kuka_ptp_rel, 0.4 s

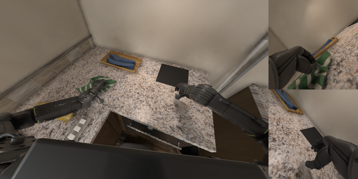R joints 28 63 -42 135 29 -76 60, 451 -227 1017, 9 0 -100, 100 0 9, 39, tips 12 14 105, 18 66 105, 3 65 105, -10 66 102, -23 68 92. L joints 24 68 -62 114 -42 -37 108, 519 265 958, 62 -10 -78, -77 12 -63, 0, tips 13 -40 101, 17 -48 104, 3 -48 104, -10 -47 102, -23 -50 92. Torso joints 822. Base. Head 6 54. Camera 125 7 1482, 58 6 -81, 10 -100 0

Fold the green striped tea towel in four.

R: GRIP(39.6)
L: PTP_REL {A1 -0.14, A2 0.08, A3 0.04, A4 0.01, A5 -0.21, A6 0.01, A7 0.20}
L: SET_thumb({thumb_x 1.5, thumb_y -8.1, thumb_z -4.8})
L: SET_index({index_x 0.5, index_y 6.2, index_z -2.3})
L: SET_middle({middle_x 0.6, middle_y 5.2, middle_z -1.7})
L: SET_ring({ring_x 0.0, ring_y 2.7, ring_z 0.1})
L: SET_little({little_x -0.2, little_y 2.9, little_z 0.0})
